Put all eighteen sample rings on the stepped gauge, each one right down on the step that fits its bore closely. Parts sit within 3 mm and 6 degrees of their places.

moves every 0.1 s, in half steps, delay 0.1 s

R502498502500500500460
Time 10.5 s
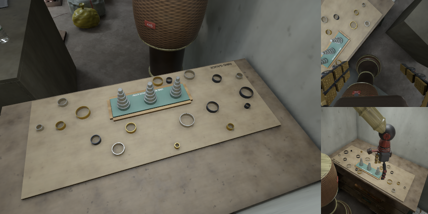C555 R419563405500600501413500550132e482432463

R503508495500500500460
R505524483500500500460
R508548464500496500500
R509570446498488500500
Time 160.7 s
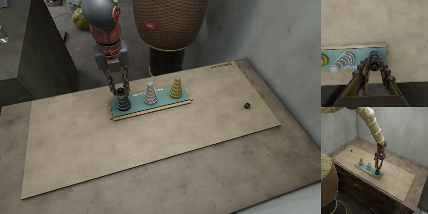C555 R468626355500600500404500471026e487471413

R499510504
R501506504
hold
hold
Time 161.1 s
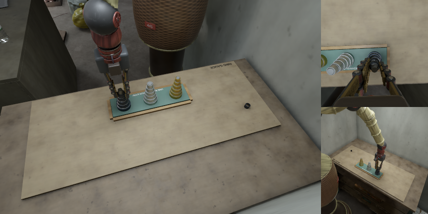C555 R468629355500600500404500471026e486473412

hold
R499498504500500500510
hold
hold
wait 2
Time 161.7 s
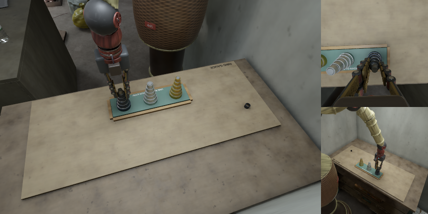C555 R468629355500600500404500471029e486473412

hold
R500484502
R500464502
R504440501
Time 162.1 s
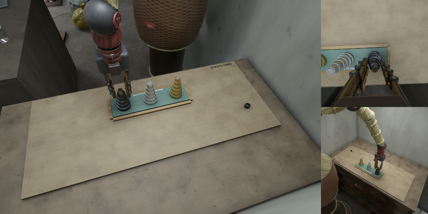C555 R468629355500600500404500471037e486472412

R511424502
R531430505
R562454506
R590486507
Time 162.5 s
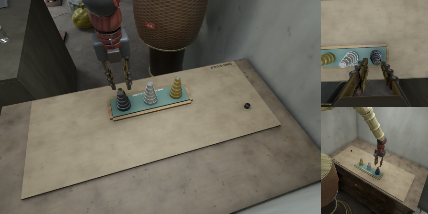C555 R471615355500600499404500471037e490463418

R604508505
R610520506
R610522506
R609522508
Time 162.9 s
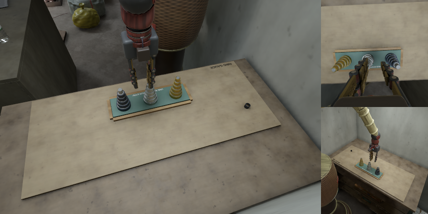C555 R491616355499600500404499471037e501462417

R609522510
R609522510
R611524508
R610524506
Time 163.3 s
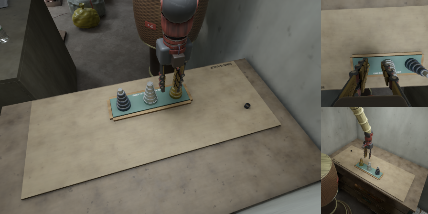C555 R514621356499600500404499471037e514464415

R609524508
R609522508
R611522508
R610522506
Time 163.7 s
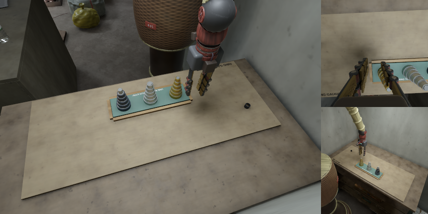C555 R537627357499600500404499471037e527469413

R610522506
R609524508
R611522508
R609526508
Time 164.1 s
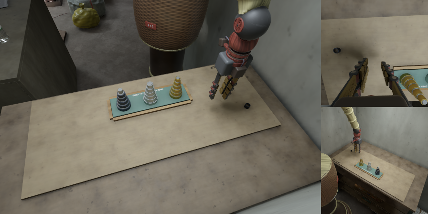C555 R561632357499600500404499471037e541475412

R609526506
R603530507
R592530505
R570532507
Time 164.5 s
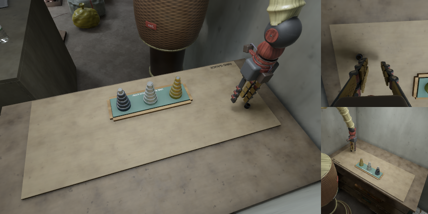C555 R583639358499600500404499471037e555483412

R543528505
R521518503
hold
hold
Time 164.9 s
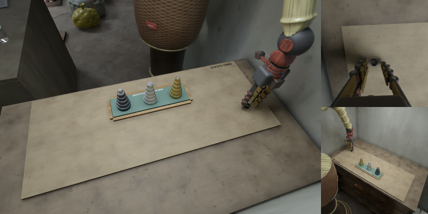C555 R594645359499600500404499471037e562490411

R498496502500500498500
hold
hold
R498510502500500500474
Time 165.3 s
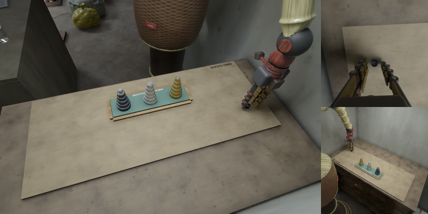C555 R594645358500600500404500471037e562490411

R498520502
R499522504
R500512502
hold
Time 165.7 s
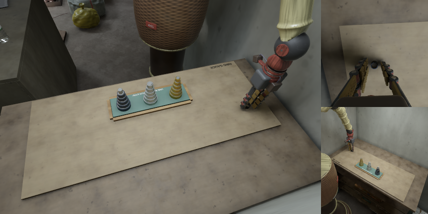C555 R594649358500600500404500471034e562493410

hold
hold
hold
hold
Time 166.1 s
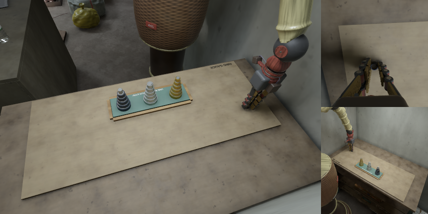C555 R594650358500600500404500471019e563493410

R498494502
R496474503
R488450502
R468424501
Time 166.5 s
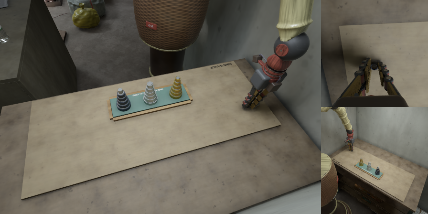C555 R594647358500600500404500471019e562492410

R441414502
R417420500
R400438498
R390456498
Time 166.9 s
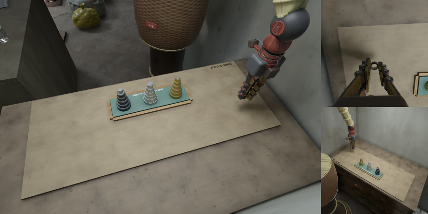C555 R581631358501600499404501471019e553478414

R388466496
R386472497
R384476499
R382478499
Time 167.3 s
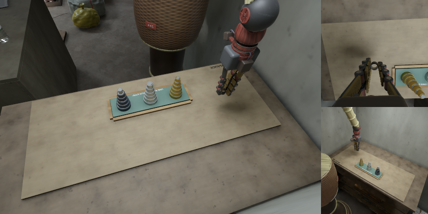C555 R558625357501600500404501471019e539470415

R382478499
R382478497
R382480499
R382480497
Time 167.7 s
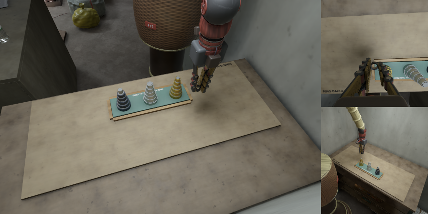C555 R534621357501600500404501471019e526465416

R382478497
R384478497
R384478497
R382480497
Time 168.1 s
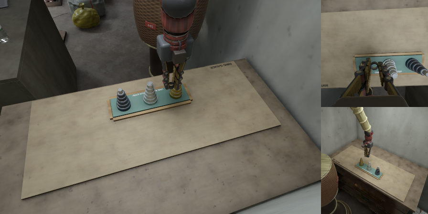C555 R510617356501600500404501471019e512462417

R382480497
R382484497
R384488499
R390498498
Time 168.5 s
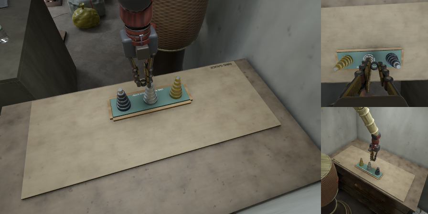C555 R486614355501600500404501471019e499461418

R404506498
R435518501
R464522502
R486514502
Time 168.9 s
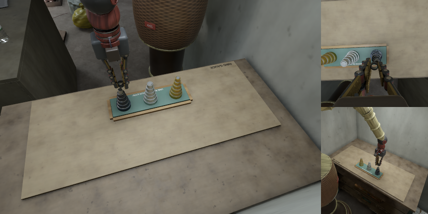C555 R469616355501600500404501471019e489464418

hold
hold
hold
R499502504
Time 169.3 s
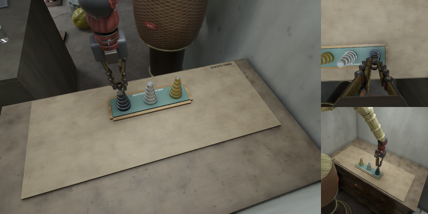C555 R468618355500600500404500471019e488465417

R498506502
R498510502
R498508502
R499508504
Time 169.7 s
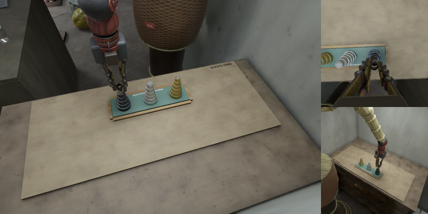C555 R468620355500600500404500471019e487466416

R500508502
R500508502
R501508504
R499510504
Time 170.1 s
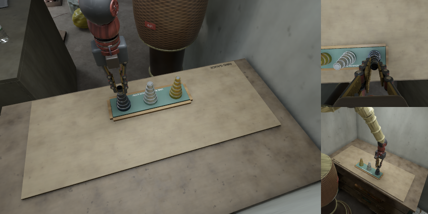C555 R468622355500600500404500471019e487468415

R499512504
R498510502
R500506502
R500502502
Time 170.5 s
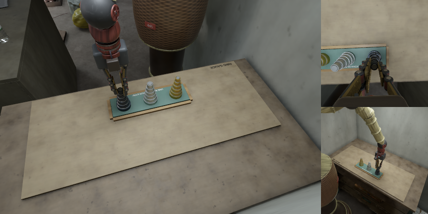C555 R468625355500600500404500471019e487470414

hold
hold
R499500504500500500532
hold
hold
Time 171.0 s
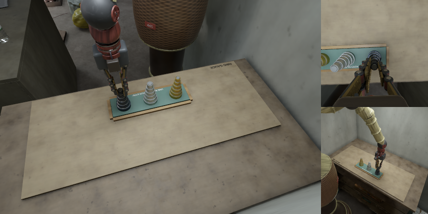C555 R468625355500600500404500471019e487470413

hold
hold
hold
hold
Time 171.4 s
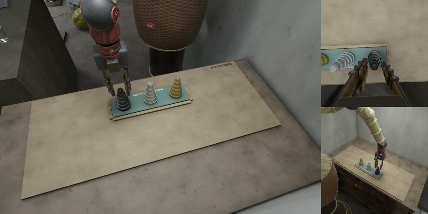C555 R468626355500600500404500471043e487471413

hold
R500484502
R500464502
R498434502
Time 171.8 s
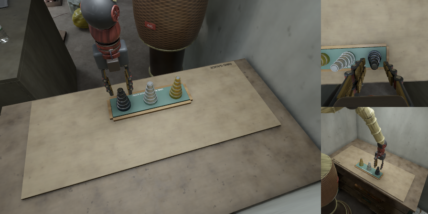C555 R468624355500600500404500471051e487470414

R499408504
R499394504
R501398504
R500418502
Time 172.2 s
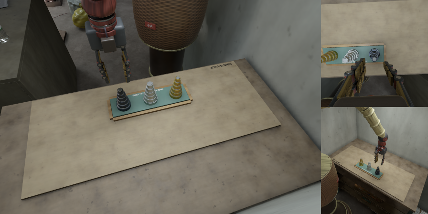C555 R468606355500600500404500471051e489459421

R500442502
R498466502
hold
hold
